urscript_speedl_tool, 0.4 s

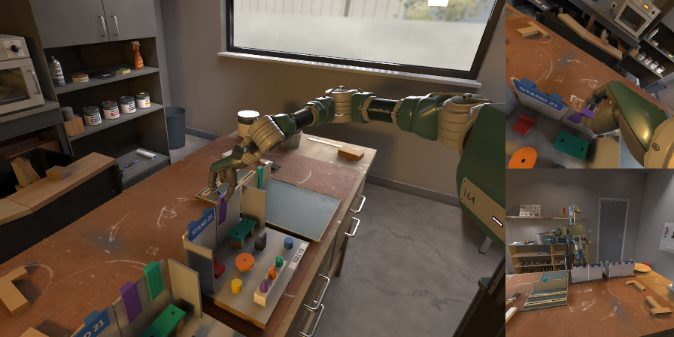R -73 477 700, -8 99 -14, -87 0 48, 11, tips 15 33 124, 24 59 125, 6 59 125, -10 43 56, -22 41 51. Base. Camera 656, 1 49 87, 100 -2 0

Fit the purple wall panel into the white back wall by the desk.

speedl(in_tool([0.006, -0.005, 0.010, -0.10, -0.27, 0.01]), a=5)
rq_move(255)
set_thumb([0.000, 0.000, 0.000])
set_index([0.000, 0.000, 0.000])
set_middle([0.000, 0.000, 0.000])
set_ring([0.000, 0.000, 0.000])
set_little([0.000, 0.000, 0.000])
set_base([0.000, 0.000, 0.000])
